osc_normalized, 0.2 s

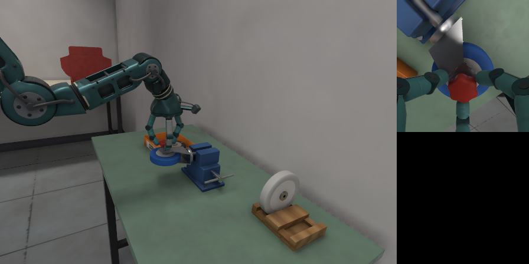R 545 120 150, 0 0 -100, -90 -43 0, 41, tips 0 -30 152, 24 14 152, -24 14 153. Base. Camera 367 -528 446, 38 85 -36, 92 -38 6

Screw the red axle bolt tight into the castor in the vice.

[0.003, 0.000, -0.001, 0.003, -0.002, 0.050, 0.42, 0.000, 0.000, 0.000, 0.000, 0.000, 0.000, -0.002, 0.001, -0.006, 0.000, 0.000, 0.000]
